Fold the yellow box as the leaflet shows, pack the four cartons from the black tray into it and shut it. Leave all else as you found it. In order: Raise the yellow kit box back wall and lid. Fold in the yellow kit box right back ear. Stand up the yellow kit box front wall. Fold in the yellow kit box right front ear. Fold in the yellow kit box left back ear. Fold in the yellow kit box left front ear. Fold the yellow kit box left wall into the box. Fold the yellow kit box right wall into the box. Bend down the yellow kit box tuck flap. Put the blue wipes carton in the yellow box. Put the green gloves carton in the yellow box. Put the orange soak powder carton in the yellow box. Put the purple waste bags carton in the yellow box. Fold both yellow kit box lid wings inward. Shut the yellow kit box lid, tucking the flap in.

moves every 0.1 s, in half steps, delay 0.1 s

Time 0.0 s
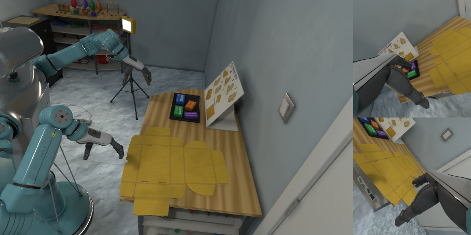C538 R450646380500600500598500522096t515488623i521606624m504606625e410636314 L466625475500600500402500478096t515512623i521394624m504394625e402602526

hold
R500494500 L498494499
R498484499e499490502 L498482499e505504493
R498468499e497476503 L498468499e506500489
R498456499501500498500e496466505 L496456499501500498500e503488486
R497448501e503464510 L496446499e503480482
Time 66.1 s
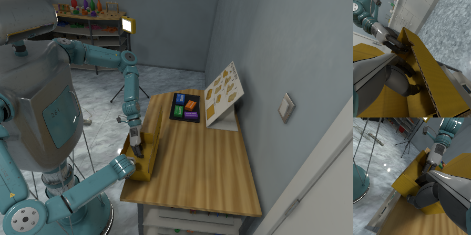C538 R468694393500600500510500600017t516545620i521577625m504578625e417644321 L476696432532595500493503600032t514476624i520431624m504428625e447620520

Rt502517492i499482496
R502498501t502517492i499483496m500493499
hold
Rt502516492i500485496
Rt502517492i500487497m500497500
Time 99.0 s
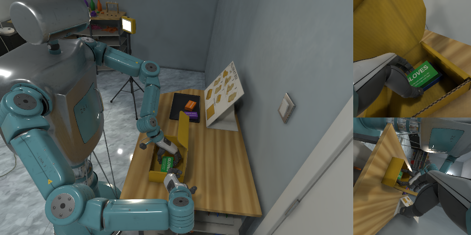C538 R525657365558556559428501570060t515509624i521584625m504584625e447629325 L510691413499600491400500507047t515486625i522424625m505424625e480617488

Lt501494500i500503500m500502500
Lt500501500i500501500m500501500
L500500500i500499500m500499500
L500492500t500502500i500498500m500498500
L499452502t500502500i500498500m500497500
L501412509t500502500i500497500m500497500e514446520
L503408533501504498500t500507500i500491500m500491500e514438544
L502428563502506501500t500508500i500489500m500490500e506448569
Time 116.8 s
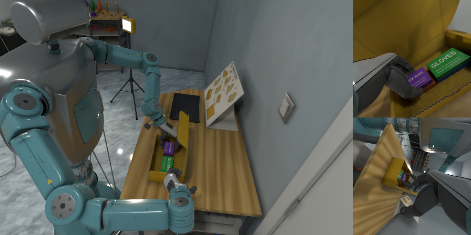C538 R525657365558556559428501570060t515509624i521584625m504584625e447629325 L511689435498598479400500507043t515485625i521427626m505427626e477617515

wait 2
Lt500494499i500503499m500503499
Lt500499500i500500501m500501500
L500500500t500501500i500499500m500499500
L500494500t500501500i500498500m500498500
L500468500t500502500i500498499m500497500
L500438500t500503500i500497500m500497500
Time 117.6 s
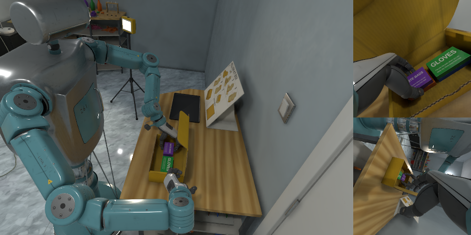C538 R525657365558556559428501570060t515509624i521584625m504584625e447629325 L511689435498598480400500507047t515488624i521425626m505426626e476618515

L500424500t500507500i500491500m500490500e507456509
L500428500t500504500e507454509
L500456500t500501500m500494500e504470506
L500486500t500498500
hold
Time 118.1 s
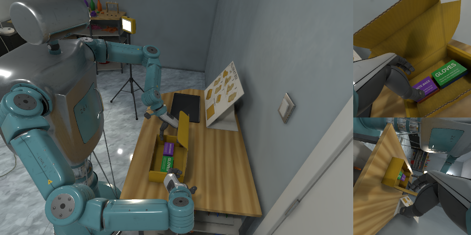C538 R525657365558556559428501570060t515509624i521584625m504584625e447629325 L511674435499598479400500507061t515492624i521417626m504416626e478609518

hold
R499500504t500506500i500495500m500495500 L499496508500516500500t500495500i500505500m500505500
R499502508 L497494518500532500500t500495500
R498502510i500495500m500495500 L497492525500538500500t500495500i500505500m500505500
R498502512t500504500i500495500m500495500 L499492525501538498500t500496500i500505500m500505500
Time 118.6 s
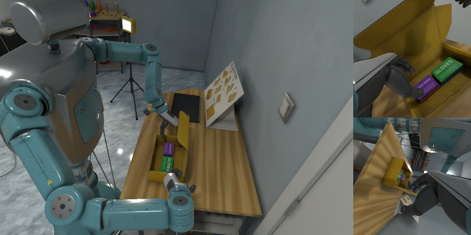C538 R525657366558556559428501570051t515514624i521580625m504580625e447630325 L510673438495598480402500522052t515487625i521420626m504420626e477607521

R496502509t500504500i500495500 L498492523501538498500t500496500e487470534
R496502509i500498500m500499500 L498494523500538500500t500501500i500501500m500501500
R498502510t501511498i500494499m500497499 L498494523500538500500t500496499i500503499m500502499
R498502510t500501500i500499500m499500500 L498492523502538501500t500498500i500501500m500501500
R498502510t500505500i500495500m500497500 L496492522502538501500t500497500i500502500m500502500
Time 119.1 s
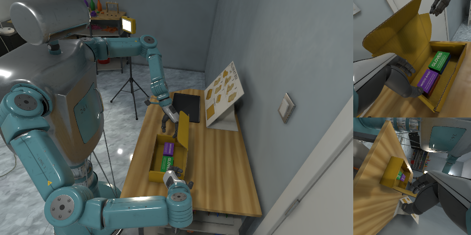C538 R524658369558556559428501570038t516522624i521574625m504575625e446631325 L510671444490598483416501555043t515483624i521425625m505424625e473600530

R499502508t499496501i500502501m500500501 L496492522500538500500t500494500i500504500m500502500
R498502510 L498494523501538498500t499500500i500499500m499500500
R498502510m500501500 L498494523501538498500t500501500
Rt500498500 L499492521501538498500m500499500
R499500502 L498492523501538498500
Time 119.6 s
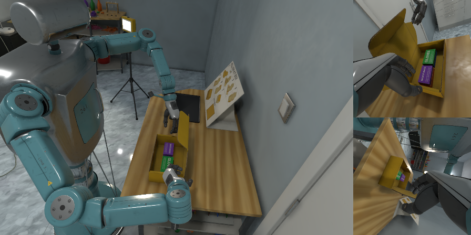C538 R524658371558556559428501570041t515519624i521575626m504575625e446632325 L509669450486598488440501580041t515481624i521425625m504425625e471593533

L498492523499538497500
L499492525495538496500
L501490526494538493500
L505490527493538491500
L507490528489536489500
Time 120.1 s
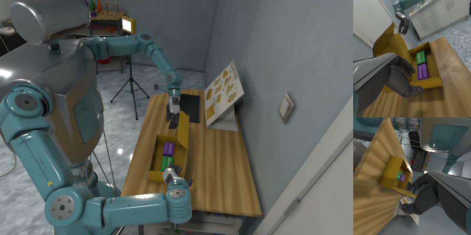C538 R524658371558556559428501570042t515518624i521575626m504575625e446632325 L509667457487599490470506595042t515482624i521425625m504425625e468600538

L508492529487534489500
L510490529485532488500
L511490528483532487500
L513490528482530485500e495516502
L515490529482530485500
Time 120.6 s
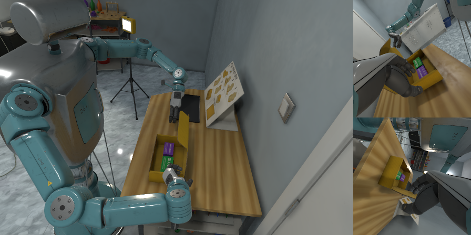C538 R524658371558556559428501570042t515518624i521575626m504575625e446632325 L512664464493598479502521598042t515482624i521425625m504425625e465608541

L514490531482530485500
L515492529480530486500
L515490527480528484500
L516490525483528483500
L516492521484526479500
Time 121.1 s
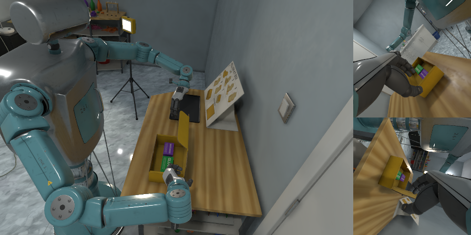C538 R524658371558556559428501570042t515518624i521575626m504575625e446632325 L516661471499593463531535588042t515482624i521425625m504425625e465612540

L517494517485524477500
L517494513486522474500
L516496508488520470500
L516496502488518468500e503498497
L516498497490514469500
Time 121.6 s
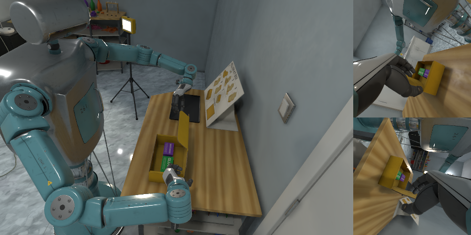C538 R524658371558556559428501570042t515518624i521575626m504575625e446632325 L521659474512586450557535574042t515482624i521425625m504425625e467615536

L517498496491512467500
L517500496492510465500
L515500493492510463500
L514502490492508463500
L516500491492508465500
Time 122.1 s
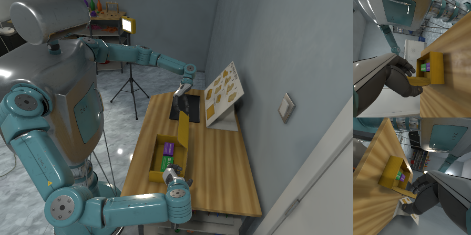C538 R524658371558556559428501570042t515518624i521575626m504575625e446632325 L526658472532575441574519565042t515482624i521425625m504425625e466616537

L516502491492508465500
L517502489492508463500
L514502490491506467500
L508500495495504479500
hold
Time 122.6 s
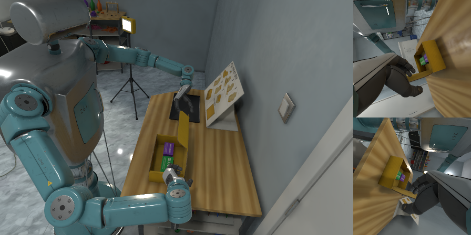C538 R524658371558556559428501570042t515518624i521575626m504575625e446632325 L531658470549557434581500559042t515482624i521425625m504425625e464619538

hold
hold
R502504522t500505500i500494500m500495500 L500504478t500495500i500505500m500505500
R504510542 L497510456
R504512553t500505500i500494500m500495500 L497512445t500495500i500505500m500505500
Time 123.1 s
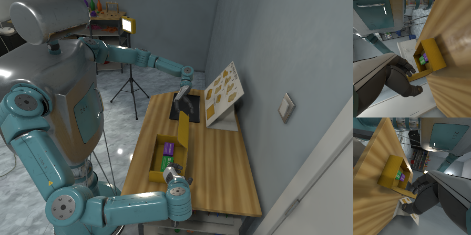C538 R524659374558556559428501570037t515520624i521572626m504573625e446632325 L531658466549556434581498558038t515480624i521427625m504427626e464620538

R505510549t500504500i500494500m500495500 L496510449t500496500i500505500m500505500
R503504531t500504500i500494500m500495500 L497506469t500496500i500505500m500505500
Rt500504500i500494500m500495500 Lt500496500i500505500m500505500
Rt500504500i500494500m500495500 L500500500t500496500i500505500m500505500
R498500499498500499500t500504500i500494500m500495500 L498500499500498500500t500496500i500505500m500505500
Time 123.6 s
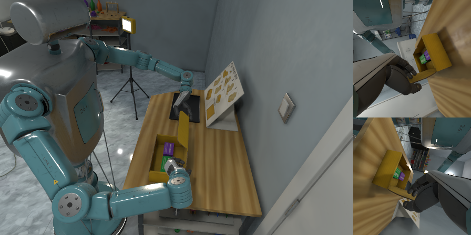C538 R525660382558556559428501570023t515526624i521563626m504565625e447635329 L530660458549557434581498559024t516473624i521434625m504435626e466622534

R490502505494504504500t500505500i500493500m500495500 L489500496505494504500t499496500i500505500m500506500e495488513
R479502511490510509500t500505500i500493500m500495500 L479500492510490508500t499496500i500505500m500506500
R475498514489514511500t500505500i500493499m500495500 L474498490511486511500t500501500i500505500m500506500
R475498516491518514500t500499500i500494499m500495500 L473498488511482511500t500501500i500505500m500501500
R480498518491524512500t500506498i500496498m500499499e477494476 L478498485511474511500i500506500
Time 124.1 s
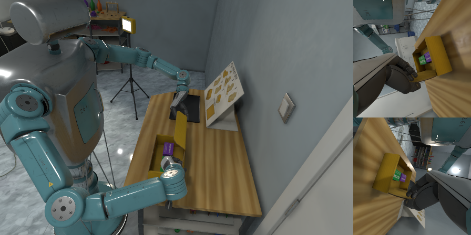C538 R521661384559564550434502575010t515531625i521553626m504559626e444635326 L526660457551564442576499565014t515472625i521442626m504443626e464619538

R485498518494532511500t501519494i499490496m500496498 L482498485509468510500i500506500
R487498519496534509500t502532488i499485492m500494496 L485498484506466507500t500496499i500503499m500501499
R489498517497536507500t502531487i499485492m500490495 L487500484504464506500t501484496i499506497m500506498
R491498518497536507500t502527488i499484491m500490495 L487500482504464508500t502473491i499512493m500509496
R493498519497536507500i500483491m501492496 L490498481504464508500t503468488i498516492m500511495e507460503
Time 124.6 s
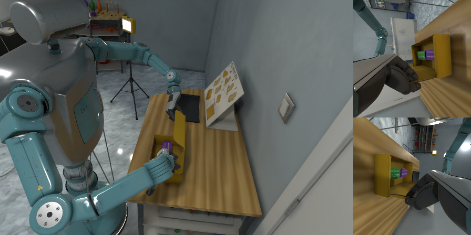C538 R517661388564571528459501591000t516537623i520548623m504556624e438634320 L522661454560571464553499585006t516468624i521450624m504444625e462614543

R495498519499536508500 L492498482504464508500t502478491i499510494e515456495
R495498519499536508500m501493497 L492496480501464509500t502478491i498511495m501510495e517462489
R495498519499536508500 L492498480500464511500t502476490i497512494
R499498519501538509500i499482491m500496499 L494496481501464509500t502475490i498515493m501509496
R501498520502538507500 L497498480501464509500
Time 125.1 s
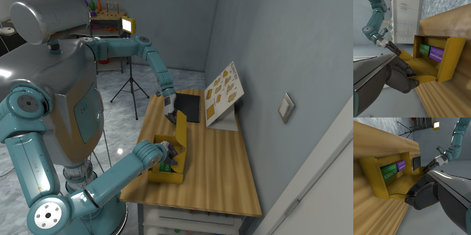C538 R516660391564576505491501600000t516537623i520548624m505553623e437634319 L520660450562577486523499597000t516464623i521452623m505448623e465605542

R500500522502536507500 L499498480500464506500
R501500520500536506500 L501498481499462504500
R501500520500538504500 L503500480499462504500t502474489i499516491
R504502518501538503500t501525489i499481490 L503500480499462502500
R506502517502536501500 L503500482500464500500
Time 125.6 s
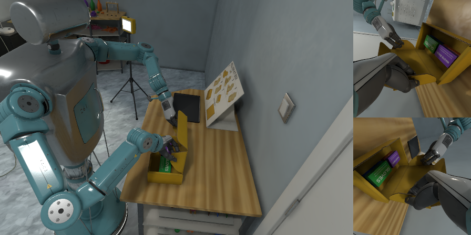C538 R516660396559579485525500597000t516537623i520549624m505552623e440639325 L520660446560580506490500599000t516464623i520452624m505450623e468612536

R505500510500522500500 L502498488498476499500
Li499517491m499505498
hold
hold
R483510500500496489500i498480489m500499499 L484508503500496489500
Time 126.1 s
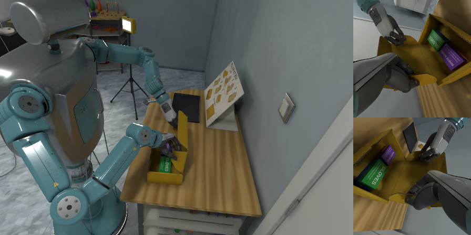C538 R517660397557579478538499593000t516537623i521549624m505552623e442643330 L520660444559580513476501597000t516464623i521452624m504450624e470616531

R466520500500492478500 L468516505500492477500
R460526500499492470500 L460520504499492470500
R463528501498496465500 L464524504498496465500
R468532501499498463500 L469528503497498463500e468556505
R470536501499500463500 L471530504498500461500
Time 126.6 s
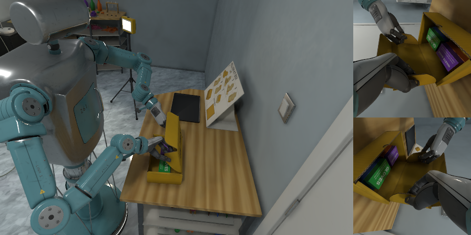C538 R509664397575563481532490594000t516537623i521549624m505552623e429648326 L512663445576563514474509596000t516464623i521452624m504450624e465626533

R472540500497498463500 L473534505499502461500
R475540499494496464500 L474536505501502464500
R476542495492492465500 L478538507504506465500t502475489i498518490
R481544493489488466500 L482540508509510465500
R483544494487488465500t500525489i498480488 L483542511511510466500e473524505
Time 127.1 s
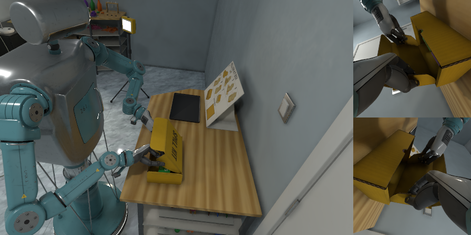C538 R503671397593533484523483596000t516537623i521549624m505552623e407658328 L506670445594533510483517597000t516464623i521452624m504450624e455639534

R488544493488490470500m499500500 L486540510510510467500
R491534495490494481500 L493528506508506479500
hold
L503506503
hold
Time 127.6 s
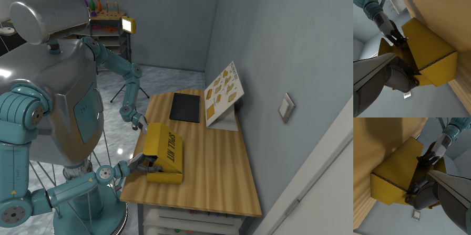C538 R501676396598513489513486598000t516537623i520549624m504552623e391664339 L503675446599514505493514599000t516464623i521452624m504450624e450643535

Rt500524489i498479488
Rt500518493i499484492
R502506494t500507498i500494497 Lt502475489i498519489m501504498
R501504492t500499500i500501500m500501500
R502500490t500499500i500501500m500502500
R498498489499498502500t500499500i500502500m500502500
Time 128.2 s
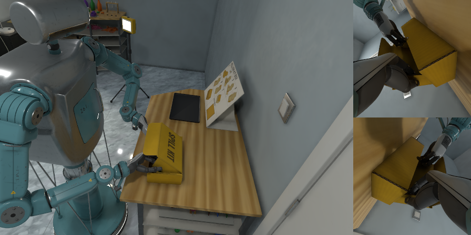C538 R501676396598514488514486598000t516536624i521549624m504553623e391663338 L503675446599514505493514599000t516464623i521452624m504450624e450643535

R472494489491490507500t500499500i500503500m500503500
R443490492484480513500t500495500i500508500m500506500
R437490487483474517500t500491500i500514499m500512501
R446490480484472520500t500493501i500515500m500510502
R462490471488470521500i500509501
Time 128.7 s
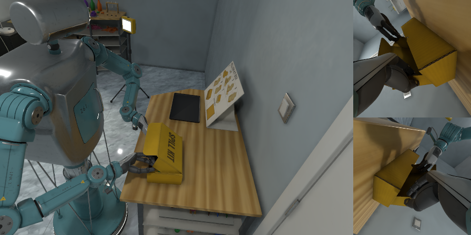C538 R491675394598522499502496600013t516531624i521558624m504560623e394650320 L503675446599514505493514599000t515464623i521452624m504450624e450643535

R475488463492470521500
R491486467496476518500
R501486475498484516500m500501500
R506486479498488516500
R507486481498490516500t499500500
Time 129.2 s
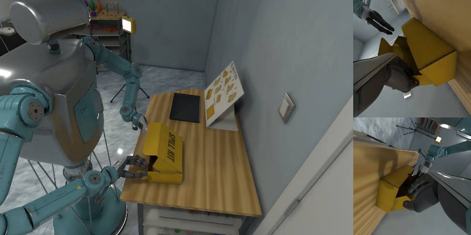C538 R485672387590539519479501598025t516527625i521567625m504567625e405624303 L503675446599514505493514599000t515464623i521452624m504450624e450643535

R511486489498494512500 Li498520488
R515488495498498512500
R515490493498500512500
R515488495498500512500
R514488497498498512500
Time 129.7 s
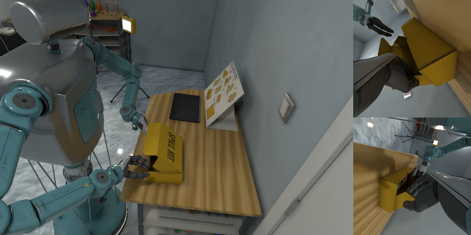C538 R488669384584550522475500597026t515526625i521567625m504567625e415610301 L504675446599514505493514599000t515464623i521452624m504450624e450643535

R517486494496500511500 Lt502476490m500504499
R522484493494500515500
R528480493494502517500
R532478495495502519500
R536478496494502521500
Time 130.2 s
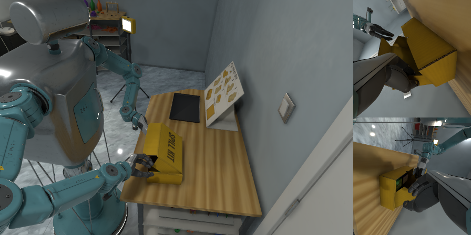C538 R492665382577561519475500597026t515526625i521567625m504567625e425596302 L504675446599514505493514599000t515464623i521453623m504450624e450643535

R547478500493504525500e561430538
R556480504492506527500e562442545
R570484511493508531500e577444563
R583486518494510534500e586450579
R583490529495510537500e582466584
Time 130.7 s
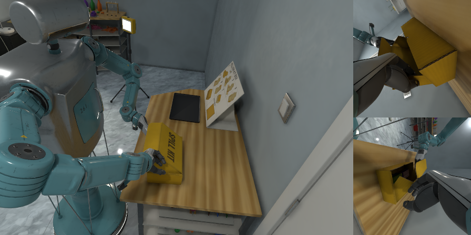C538 R505661382562578513479501598026t515526625i521567625m504567625e442579314 L504675446599514506493514599000t515464623i521453623m504450624e450643535

R578490538496510535500e575486584
R551500558496514533500e565494582
R523508581497518531500e554498578
R504516598497520531500e551506581
R498518604499520532500e544508583
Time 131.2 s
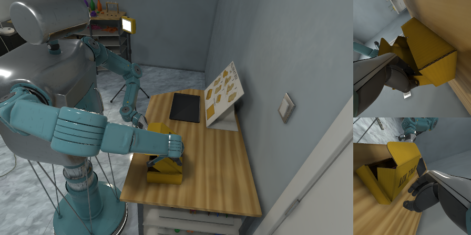C538 R520660395535594503490500599026t515526625i521567625m504567625e461574336 L504675446599514506492514599000t515464623i521453623m504450624e450643535

R496518603500520530500e539510585
R494518600500520528500e533516583 Li498521488m500503499
R489520569501514520500e521518553
R485522529501506509500e508516514
R484520503e501512492
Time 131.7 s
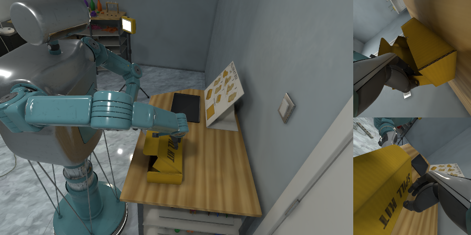C538 R517666421510600498506501600026t515526625i521567625m504567625e470578357 L503675446599514505493514599000t515464623i521453624m504450624e450643535

R482524497
R490514498
R493510497 L504502501
Ri501501501
hold
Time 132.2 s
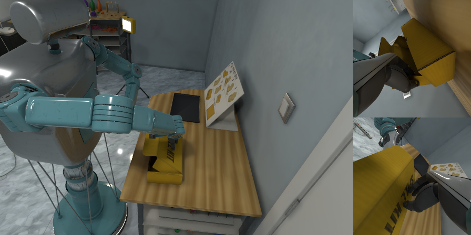C538 R515669421510599499508500600025t515526625i520566625m504567625e471580355 L503675446599514505493514599000t515464624i520453624m504450624e450643535

Ri502501501 Lt502478492i498517490
L505498504t500491497i499508496m500501499
Ri502502500 L505496508t500501500i500499500m500499500
L505494510
L504494512t500501500i500498500m500498500
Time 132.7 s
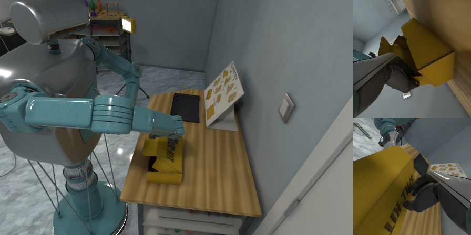C538 R515669421510599500508500600026t515526625i521567625m504567625e470580355 L503675447599515505493514599001t515466624i520452624m504448624e450643536

L475494514509508505500t500502500i500498500m500498500
L442496517517518511500t500504500i500496500m500496500
L430498521520524516500t500510500i500483501m500486500
L437496526518528515500t500508500i500483500m500484500e484446554
Ri500500501 L461494537513530516500t500504500i500483499m500489500
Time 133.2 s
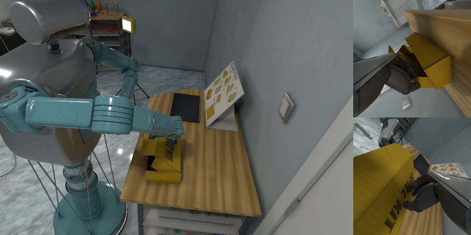C538 R514669421510600499507500600026t515526625i522568625m504567625e471580355 L492674450597523494506503600018t515472624i521440625m504438625e447637544

L482494549507532515500i501495500m500497500
Ri499499501 L494494551506532519500i501501501
L499492549507530522500
Ri499500500 L502488539509522527500
Ri500500499 L506486530512512532500m500501501
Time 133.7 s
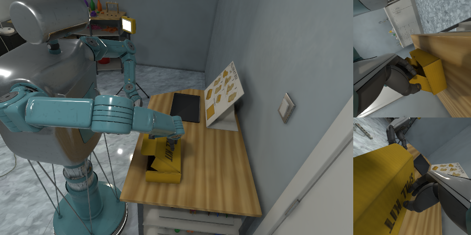C538 R514669421509600499507500600026t515526625i521567626m504567625e471580355 L487673461586541470533499594027t515474624i522432625m504432625e439619559

L506482517511508534500
L505484510512504532500
L500484504513502533500
L497484503515502533500
L493486502514500531500e544418467
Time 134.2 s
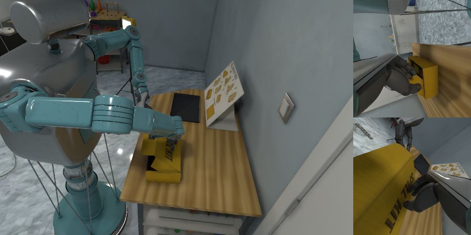C538 R514670421509600499507500600026t515526625i521568625m504567625e471580355 L487670465568567471539500592027t515474624i522433626m504433626e446599558

L486488497512500524500e527450474
L482492491509500521500e520468482
Ri501498500 L480494490508500520500e518474481
L473492486510500525500e522470476
L464490482514500531500e527462467
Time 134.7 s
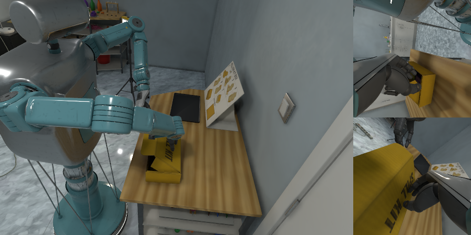C538 R514670421510600499507500600026t515526625i521568625m504567625e471580355 L482668464552583478540499592026t515474624i522433626m504433626e453585552

L459486478515500533500e531458458
L457488478515498535500e529466462
L472490460511500534500e538496456
L491494433506500530500e551526449
L502496415505500527500e558542443
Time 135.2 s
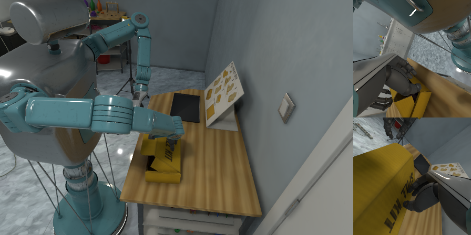C538 R514670421510600499507500600025t515526625i521567625m504567625e471580355 L472665456525596489540500592026t515474624i522433626m504433626e462577542

L508492411503500527500
L507492413501500526500
L506494415502500524500
L507494413502502524500e538530420
L507496413502502524500
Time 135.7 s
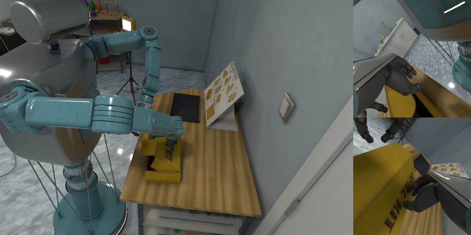C538 R514670421509600499507500600025t515526625i521567625m504567625e471580355 L473664433501600492540507591026t515474624i522433626m504433626e475587524

L506496438502500518500
Ri499500500 L503498475
hold
hold
R490498505i500501500 L507506505
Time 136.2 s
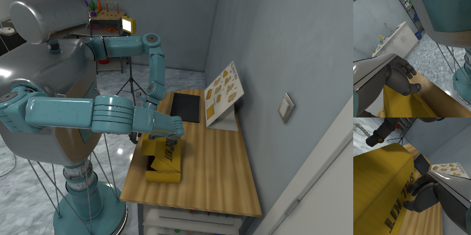C538 R514670421509600499507500600025t515526625i521566625m504567625e471580355 L473663423491599493539510591026t515474624i522433626m504433626e480592512

R481496510501500498500 L514512507
R484498509 L515522506
Ri501502500 L516532504t499500501
L519536501
L523536500
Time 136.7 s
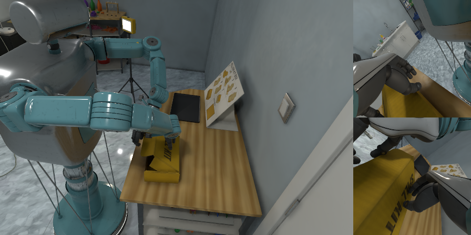C538 R511669422511599499507500600025t515526625i520566625m504567625e470578355 L476668424491599493539510591025t517472624i522433626m504433626e480596513

R496504500 L526532499496500492500t497502500
Ri502502501 L528530500493500485500t496502500
Ri502503501 L532526501492500482500e499508504
R495504502 L533518502494500483500
R493504502 L530494500495500485500t496502500
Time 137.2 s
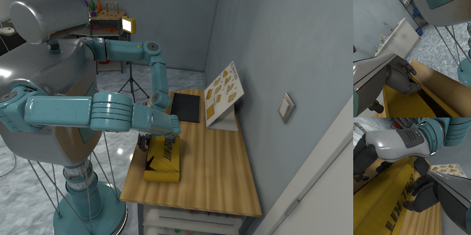C538 R512669422511599499508500600025t515526625i521567625m504567625e470578355 L484676423500599489540510591025t517473625i522433626m504433626e480602513

Ri501503501 L523474502495500490500t495502500
L517462500493500489500
L513462500494500487500
L511472500
L506484500t494502500
